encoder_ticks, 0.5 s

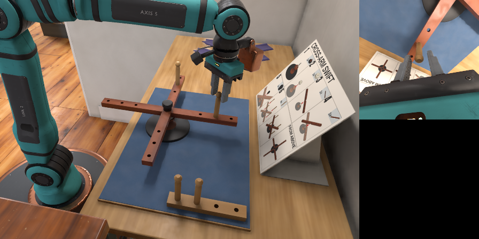R joints -3 2 93 0 84 -35, 682 28 176, 0 0 -100, -60 80 0, 36. Camera 597 -616 609, -4 77 -64, 100 7 2
2019,2074,3112,2049,3004,1654,36

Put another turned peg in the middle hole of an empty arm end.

2070,2063,3089,2050,3039,1603,36
